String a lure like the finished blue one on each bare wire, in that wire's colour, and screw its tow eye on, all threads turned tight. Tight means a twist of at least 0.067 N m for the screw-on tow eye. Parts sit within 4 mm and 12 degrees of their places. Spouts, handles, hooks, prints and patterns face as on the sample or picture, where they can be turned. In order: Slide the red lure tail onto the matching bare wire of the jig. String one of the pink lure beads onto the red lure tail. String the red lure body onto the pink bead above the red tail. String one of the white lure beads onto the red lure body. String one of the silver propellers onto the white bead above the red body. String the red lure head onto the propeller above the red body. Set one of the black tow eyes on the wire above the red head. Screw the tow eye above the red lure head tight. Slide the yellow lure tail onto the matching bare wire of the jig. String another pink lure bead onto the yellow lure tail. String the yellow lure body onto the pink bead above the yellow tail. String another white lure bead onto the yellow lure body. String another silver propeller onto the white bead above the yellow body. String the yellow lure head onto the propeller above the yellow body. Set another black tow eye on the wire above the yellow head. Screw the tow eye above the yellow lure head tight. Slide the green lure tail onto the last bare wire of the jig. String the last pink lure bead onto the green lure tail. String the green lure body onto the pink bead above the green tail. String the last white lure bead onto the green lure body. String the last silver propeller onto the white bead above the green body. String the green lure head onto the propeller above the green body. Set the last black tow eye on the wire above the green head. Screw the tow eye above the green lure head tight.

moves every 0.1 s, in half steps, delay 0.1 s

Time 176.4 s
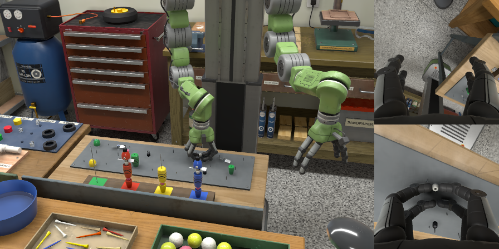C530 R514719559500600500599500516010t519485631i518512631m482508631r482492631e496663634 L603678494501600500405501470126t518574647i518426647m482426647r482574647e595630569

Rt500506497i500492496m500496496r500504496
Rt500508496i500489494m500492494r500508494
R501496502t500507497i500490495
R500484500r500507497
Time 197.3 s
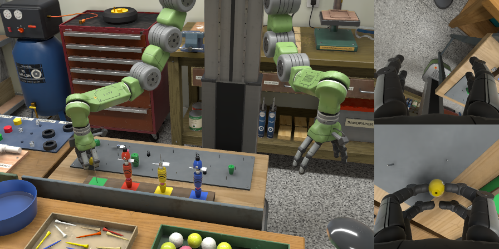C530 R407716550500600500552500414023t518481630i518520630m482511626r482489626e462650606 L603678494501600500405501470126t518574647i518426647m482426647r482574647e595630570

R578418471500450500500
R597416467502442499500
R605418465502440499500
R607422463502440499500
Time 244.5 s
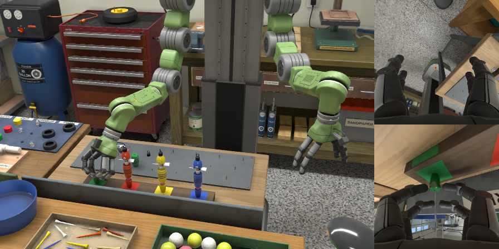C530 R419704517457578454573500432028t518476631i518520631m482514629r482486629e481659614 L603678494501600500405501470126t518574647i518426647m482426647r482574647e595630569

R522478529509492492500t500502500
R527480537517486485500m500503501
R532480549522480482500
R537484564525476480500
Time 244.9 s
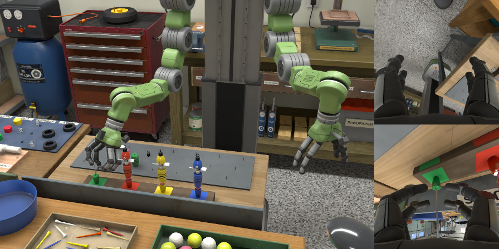C530 R425700524466584458578500437029t518477631i518522631m482522630r482478630e483659617 L603678494501600500405501470126t518574647i518426647m482426647r482574647e595630569

R539492579528472481500
R536502598527468483500
R533512609525464487500
R530524615520464490500
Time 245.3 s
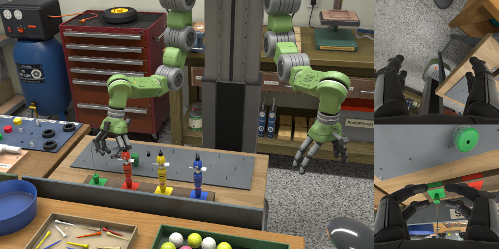C530 R433699541484594469589500455029t518477631i518522631m482522630r482478630e484659622 L603678494501600500405501470126t518574647i518426647m482426647r482574647e595630569

R527536614515464493500
R523546600511466495500
R520550579506470499500
R515544552504480500500
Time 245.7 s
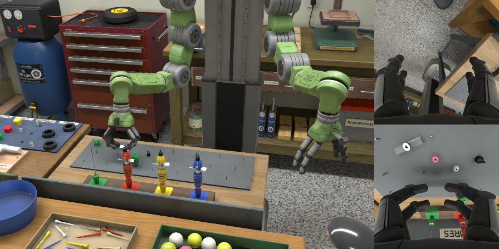C530 R438707563495597475598500478029t518477631i518522631m482522630r482478630e490661634 L603678494501600500405501470126t518574647i518426647m482426647r482574647e595630569

R510536532502488499500
R504524519
R503514510500498500500
R500504504
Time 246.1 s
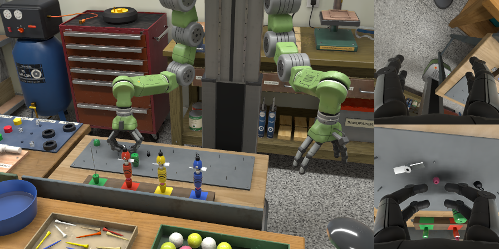C530 R440714568497597475599500486029t518477631i518522631m482522630r482478630e495662639 L603678494501600500405501470126t518574647i518426647m482426647r482574647e595630569

hold
hold
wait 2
R501510502t501506500i500495500m500495500r500505500
R501520502
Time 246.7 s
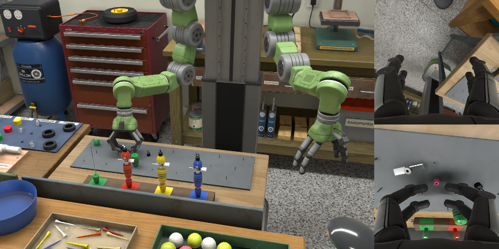C530 R440714569497597475599500486029t518478631i518522631m482522630r482478630e495662640 L603678494501600500405501470126t518574647i518426647m482426647r482574647e595630569

R501520502i500495500m500495500
R501510502t500503500i500495500m500495500r500505500
Ri500495500m500495500r500504500
R501500502t500502500i500495500m500495500r500504500
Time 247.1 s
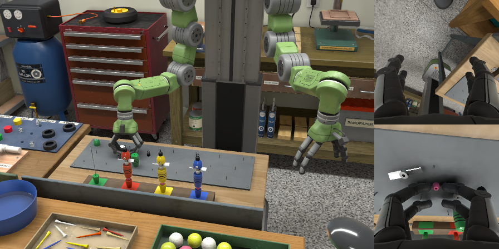C530 R440718569497597475599500486016t519484631i518516631m482516630r482484630e495662640 L603678494501600500405501470126t518574647i518426647m482426647r482574647e595630569

Rt500503500i500495500m500495500r500505500
Rt500504500i500495500m500495500
R499500503t500499500i500499500m500495500r500505500
Rm500495500r500505500
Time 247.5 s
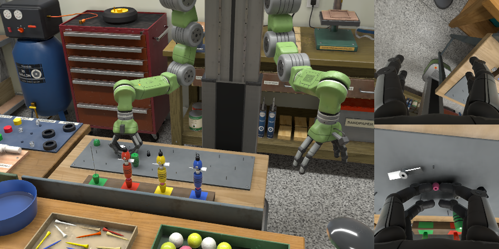C530 R440718569497597475599500486010t519486631i518512631m482510631r482489630e495662640 L603678494501600500405501470126t518574647i518426647m482426647r482574647e595630569

Ri500500499m500495500r500505500
Rm500496500r500505500
Rt500503499i500497498m500498498r500501498
R500496500t500505498i500493497m500496496r500504496
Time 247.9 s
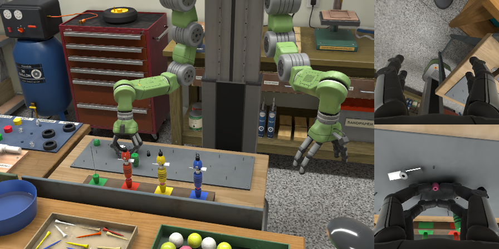C530 R440718569497597475599500486011t519485630i518512631m482506631r482493631e495662640 L603678494501600500405501470126t518574647i518426647m482426647r482574647e595630569

R499482498t500507497i500491496m500493495r500506495
R496464493
R490438480500508500500t500506497i500492496m500493496r500507496
R485418464500518500500t500505498i500493497m500494497r500506498
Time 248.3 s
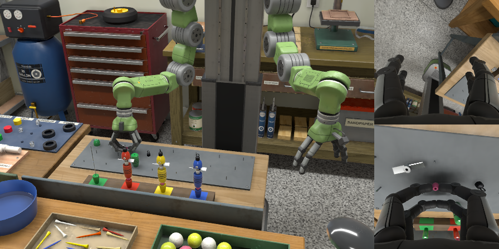C530 R440713568497597475599500486007t519487630i518510630m482505629r482493629e495662639 L603678494501600500405501470126t518574647i518426647m482426647r482574647e595630569

R477402446500526500500t500504498m500495497r500505498
R470394434500530500500t500505498m500494497r500506498
R466394425500532500500t500505497i500492496m500493496r500507496
R466396420500532500500m500494497r500506497
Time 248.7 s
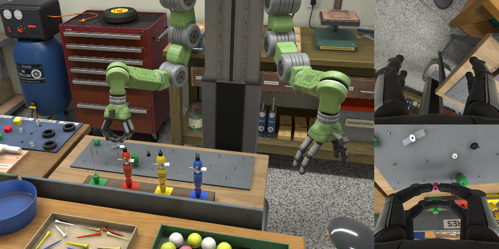C530 R434693556491597476594500467007t519487630i518510630m482505630r482494630e487659629 L603678494501600500405501470126t518574647i518426647m482426647r482574647e595630569

R465402416499530498500t500504498i500493497m500495498r500505498
R463410412499530498500t500502499i500496499m500497499r500502499
R462426406500530500500
R461444404500528500500i500496498
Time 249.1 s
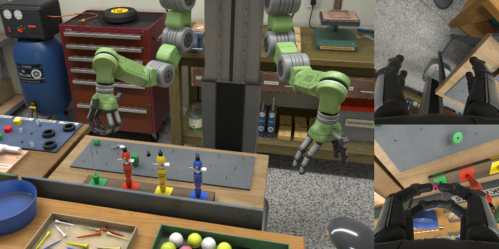C530 R427674537487597479585500447008t519487631i518511631m482506630r482493630e475650610 L603678494501600500405501470126t518574647i518426647m482426647r482574647e595630569

R465474411498524501500t500504498i500494497m500496498r500504498
R468496421498520501500m500495497
R477512444498514501500t500505498i500493496r500505497
R485516464498508501500t500505497i500492495m500494496r500506496
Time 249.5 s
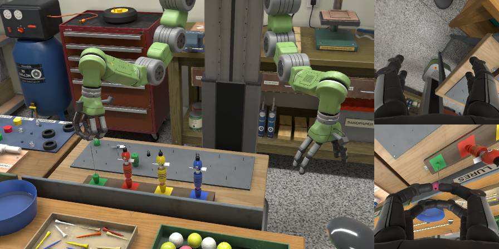C530 R420669519484597482575500434008t519487631i518511631m482505630r482493630e467639593 L603678494501600500405501470126t518574647i518426647m482426647r482574647e595630570

R493518485i500491495m500493496r500507496
R498512497t499506497
Rt499504498i500494498m500495498r500505498
Rt500502499i500496499m500498499r500503499
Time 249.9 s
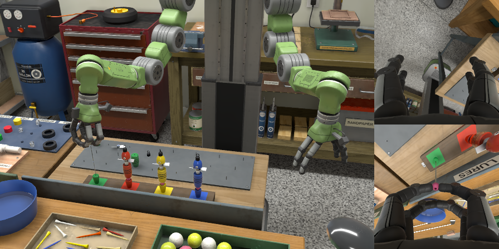C530 R418672516483597482573500432007t518487630i518510630m482505630r482494629e465637590 L603678494501600500405501470126t518574647i518426647m482426647r482574647e595630570

hold
Ri500495498
R501500502m500497498
hold
